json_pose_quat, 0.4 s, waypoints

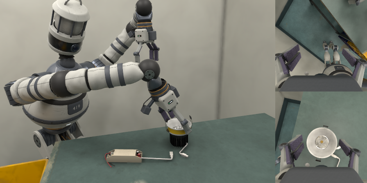R 624 12 874, 24 38 -89, 84 -55 -1, 106. L 395 176 1046, 0 0 -100, 0 -100 0, 120. Camera 911 -605 1220, -56 77 -31, 82 58 -6
{"right": {"position": [0.624, 0.012, 0.874], "rotation": [0.113, -0.856, -0.463, -0.203], "gripper": 0.106}, "left": {"position": [0.395, 0.176, 1.046], "rotation": [0.000, -1.000, 0.000, 0.000], "gripper": 0.120}}

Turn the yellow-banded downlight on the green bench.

{"right": {"position": [0.624, 0.013, 0.874], "rotation": [0.112, -0.854, -0.465, -0.205], "gripper": 0.074}}
